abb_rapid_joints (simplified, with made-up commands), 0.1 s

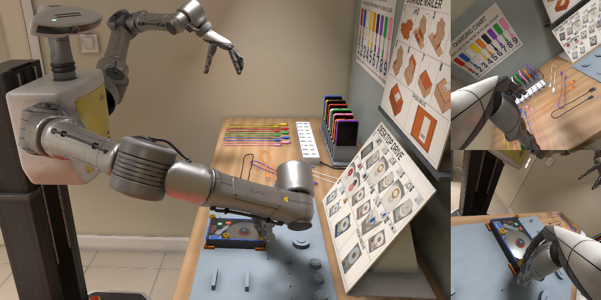R joints 80 58 -99 72 -34 72 72, 605 -212 50, -1 3 -100, -46 89 3, 1, tips 17 37 123, 20 61 124, 7 49 68, -11 46 61. L joints 61 120 -36 137 100 -65 47, 451 418 337, 0 0 -100, -100 0 0, 104, tips 9 10 133, 25 -112 135, 6 -113 135, -11 -113 131. Torso joints 644. Base. Camera 604 -1133 662, -9 92 -38, 100 9 -2
T_ROB_R: MoveAbsJ [80.0,58.2,-99.0,71.6,-34.3,71.7,71.7], v10, fine, tool0;
T_ROB_R: g_MoveTo 1.4;
T_ROB_R: Set_thumb [17.4,37.4,122.8];
T_ROB_R: Set_index [19.9,61.0,123.8];
T_ROB_R: Set_middle [7.3,49.0,68.1];
T_ROB_R: Set_ring [-10.8,46.1,60.7];
T_ROB_L: MoveAbsJ [61.0,119.7,-35.8,137.0,100.0,-64.6,47.3], v10, fine, tool0;
T_ROB_L: g_MoveTo 103.7;
T_ROB_L: Set_thumb [8.8,9.9,133.1];
T_ROB_L: Set_index [24.9,-112.5,134.8];
T_ROB_L: Set_middle [6.5,-112.6,135.3];
T_ROB_L: Set_ring [-11.4,-113.3,131.3];
Set_torso [643.8];
Set_base [0.0,0.0,0.0];

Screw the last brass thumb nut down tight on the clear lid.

T_ROB_R: MoveAbsJ [79.4,59.1,-98.8,72.5,-33.8,70.4,72.8], v40, fine, tool0;
T_ROB_R: g_MoveTo 0.4;
T_ROB_R: Set_thumb [20.4,62.4,110.8];
T_ROB_R: Set_index [23.2,40.0,110.7];
T_ROB_R: Set_middle [7.3,49.1,68.1];
T_ROB_R: Set_ring [-10.8,46.2,60.6];
T_ROB_L: MoveAbsJ [60.9,119.7,-35.9,136.9,100.0,-64.6,47.2], v10, fine, tool0;
